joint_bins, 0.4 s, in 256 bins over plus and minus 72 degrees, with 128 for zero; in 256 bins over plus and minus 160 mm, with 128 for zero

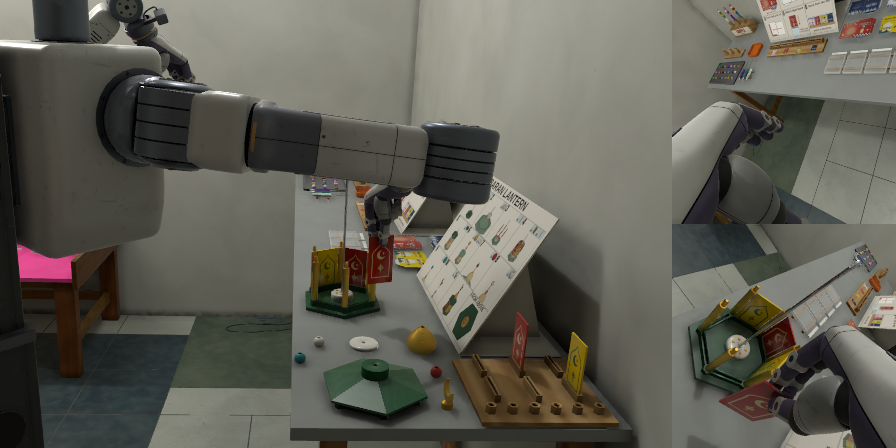R joints 82 55 -89 100 92 -48 -22, 569 -192 170, 9 -5 -99, 47 88 0, 0, tips 15 41 124, 24 54 126, 6 54 125, -11 42 56, -22 42 51. L joints 64 64 -24 112 70 -104 31, 503 368 404, 0 0 -100, -100 0 0, 96, tips 15 12 123, 21 -106 124, 4 -106 125, -13 -107 122, -28 -104 102. Torso joints 695. Base. Camera -420 -868 528, 75 60 -27, 63 -77 4

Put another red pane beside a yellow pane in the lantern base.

121 116 126 116 136 131 106 0 128 128 128 128 128 128 128 128 128 128 128 128 128 128 128 128 128 128 128 128 128 128 255 128 128 128 128 128 128 128 128 128 128 128 128 128 128 128 128 128 128 128
